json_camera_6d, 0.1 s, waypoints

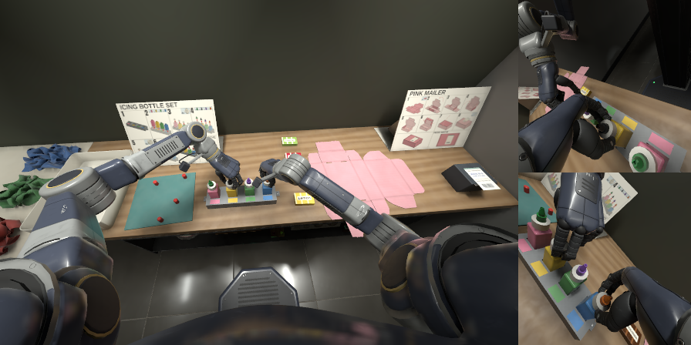R 34 34 697, 0 58 81, -43 -74 52, 27, tips 14 25 124, 24 67 125, 6 67 126, -10 42 56, -22 42 51. L -115 44 690, 0 57 82, -91 -33 23, 27, tips 16 -25 124, 24 -67 125, 6 -68 125, -10 -41 57, -22 -42 51. Base. Camera 710, 0 -57 -82
{"right": {"position": [0.034, 0.034, 0.697], "rotation": [-0.905, 0.346, -0.248, -0.426, -0.737, 0.524], "gripper": 0.027, "thumb": [0.014, 0.025, 0.124], "index": [0.024, 0.067, 0.125], "middle": [0.006, 0.067, 0.126], "ring": [-0.010, 0.042, 0.056], "little": [-0.022, 0.042, 0.051]}, "left": {"position": [-0.115, 0.044, 0.690], "rotation": [-0.404, 0.749, -0.525, -0.915, -0.332, 0.231], "gripper": 0.027, "thumb": [0.016, -0.025, 0.124], "index": [0.024, -0.067, 0.125], "middle": [0.006, -0.068, 0.125], "ring": [-0.010, -0.041, 0.057], "little": [-0.022, -0.042, 0.051]}, "base": [0.000, 0.000, 0.000]}

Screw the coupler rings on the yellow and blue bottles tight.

{"right": {"position": [0.034, 0.033, 0.697], "rotation": [-0.985, 0.144, -0.096, -0.173, -0.802, 0.572], "gripper": 0.012, "thumb": [0.017, 0.041, 0.120], "index": [0.022, 0.060, 0.123], "middle": [0.006, 0.059, 0.123], "ring": [-0.010, 0.042, 0.056], "little": [-0.021, 0.041, 0.052]}, "left": {"position": [-0.114, 0.043, 0.689], "rotation": [-0.632, 0.634, -0.446, -0.775, -0.517, 0.363], "gripper": 0.012, "thumb": [0.016, -0.042, 0.119], "index": [0.022, -0.058, 0.123], "middle": [0.006, -0.059, 0.122], "ring": [-0.010, -0.043, 0.056], "little": [-0.021, -0.041, 0.052]}, "base": [0.000, 0.000, -0.001]}
